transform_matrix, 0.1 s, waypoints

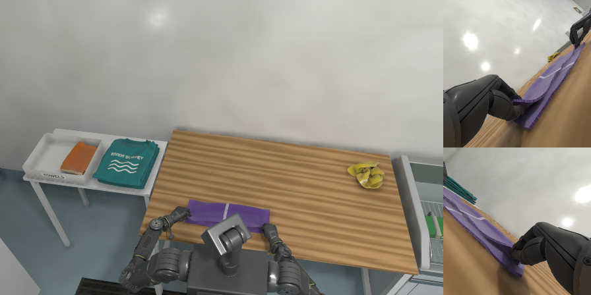R 493 -167 30, 61 33 -72, 68 25 69, 0, tips 11 37 104, 18 39 105, 3 42 107, -11 38 103, -23 40 92. L 524 213 29, 49 -48 -73, -55 48 -69, 0, tips 12 -31 105, 18 -41 105, 1 -43 107, -11 -39 102, -24 -40 92. Base. Camera -525 -18 1651, 69 5 -72, 11 -99 3
right matrix: -0.407 0.680 0.609 0.493 0.911 0.252 0.327 -0.167 0.069 0.688 -0.722 0.030; gripper: 0.000; thumb: 0.011 0.037 0.104; index: 0.018 0.039 0.105; middle: 0.003 0.042 0.107; ring: -0.011 0.038 0.103; little: -0.023 0.040 0.092
left matrix: -0.681 -0.546 0.488 0.524 -0.732 0.481 -0.483 0.213 0.030 -0.686 -0.727 0.029; gripper: 0.000; thumb: 0.012 -0.031 0.105; index: 0.018 -0.041 0.105; middle: 0.001 -0.043 0.107; ring: -0.011 -0.039 0.102; little: -0.024 -0.040 0.092
base: 0.000 0.000 0.000

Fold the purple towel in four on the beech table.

right matrix: -0.401 0.671 0.623 0.490 0.914 0.248 0.320 -0.167 0.061 0.698 -0.713 0.026; thumb: 0.017 0.066 0.086; index: 0.016 0.024 0.096; middle: 0.005 0.028 0.099; ring: -0.011 0.039 0.102; little: -0.023 0.041 0.092
left matrix: -0.682 -0.536 0.498 0.521 -0.731 0.482 -0.483 0.213 0.019 -0.693 -0.720 0.025; thumb: 0.017 -0.064 0.086; index: 0.015 -0.023 0.096; middle: 0.004 -0.031 0.100; little: -0.023 -0.041 0.092
